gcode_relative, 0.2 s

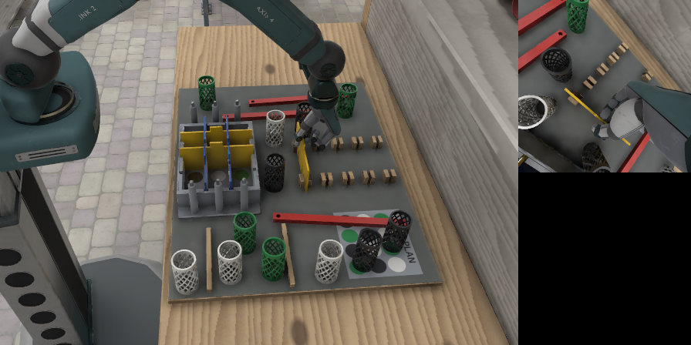R 594 -94 88, -55 9 -83, 82 -14 -56, 1, tips 15 30 124, 20 49 107, 7 43 69. Base. Camera 265 -867 843, 19 67 -71, 97 -26 2

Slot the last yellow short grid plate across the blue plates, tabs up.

G91 G1 X-0.3 Y-0.3 Z-1.1 A0.0 B0.0 C0.0 S0.5
